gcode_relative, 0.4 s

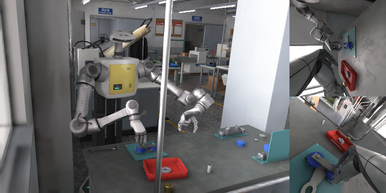R 550 -118 50, 0 1 -100, 99 -17 0, 0, tips 18 39 123, 19 62 125, 7 48 68, -11 47 60. L 698 103 153, 56 -53 -64, 66 75 -4, 43, tips 12 -10 134, 16 -91 135, 7 -47 80, -11 -43 71. Camera 1575 -855 678, -78 57 -25, 58 81 4

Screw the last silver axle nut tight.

T1 G91 G1 X0.1 Y0.2 Z0.0 A-0.1 B-0.2 C-5.8 S0.4
T2 G91 G1 X0.0 Y0.3 Z0.0 A0.0 B0.0 C0.0 S43.4
